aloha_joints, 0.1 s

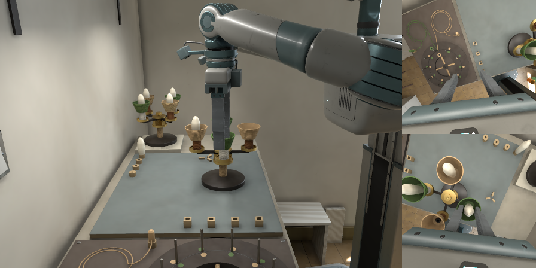R joints 104 35 -92 123 -82 89 -92, 499 -120 227, 9 0 -100, 0 -100 0, 36. L joints 103 49 -84 100 -79 104 -148, 594 299 295, 0 0 -100, -37 -93 0, 70. Torso joints 741. Base. Camera 760 1056 564, -15 -94 -31, -99 16 -3
[1.796, 0.850, -1.463, 1.750, -1.375, 1.815, -2.585, 0.54, 1.819, 0.606, -1.605, 2.154, -1.435, 1.546, -1.601, 0.28, 0.741, 0.000, 0.000, 0.000]

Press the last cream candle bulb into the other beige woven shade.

[1.797, 0.851, -1.463, 1.750, -1.375, 1.815, -2.584, 0.54, 1.890, 0.606, -1.575, 2.108, -1.347, 1.584, -1.624, 0.28, 0.741, 0.000, 0.000, 0.000]
